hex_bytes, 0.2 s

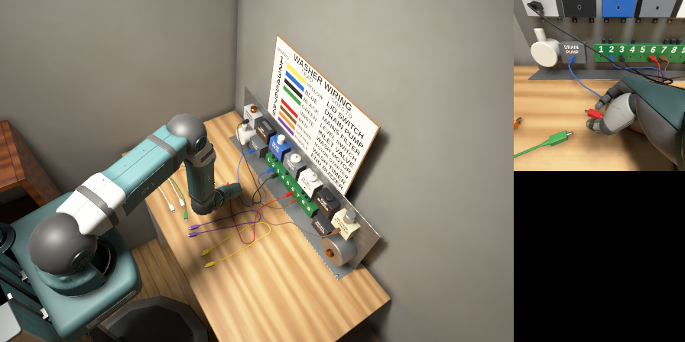R -34 1119 746, -15 77 62, 97 0 24, 14, tips 15 26 124, 15 67 125, 6 44 74. Base. Camera 1134, 6 80 59, 100 -7 0

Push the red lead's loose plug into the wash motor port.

800800800800800800EE98018218008017DE800800800800800800800
